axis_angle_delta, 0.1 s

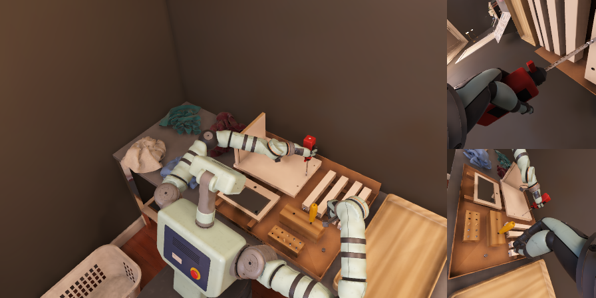R 400 -343 301, 0 0 -100, 70 71 0, 0, tips 10 34 104, 17 41 105, 4 42 105. L 739 -70 235, 95 0 -31, 0 100 -2, 17, tips 8 -16 107, 18 -51 100, 3 -41 98. Base. Camera -337 -603 1373, 50 52 -69, 65 -75 -9

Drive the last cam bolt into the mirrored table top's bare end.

right position: 0.2 0.0 -0.1; rotation: -0.17 0.99 0.00 0.1; thumb: -0.1 0.3 -0.1; index: 0.1 -0.2 0.0; middle: 0.0 -0.1 -0.1
left position: 0.2 -0.1 -1.2; rotation: 0.33 -0.45 -0.83 1.6; gripper: 0.2; thumb: 0.4 -2.2 -0.3; index: -0.2 2.2 -1.1; middle: 0.1 1.2 -0.8
base: 0.0 0.0 0.0
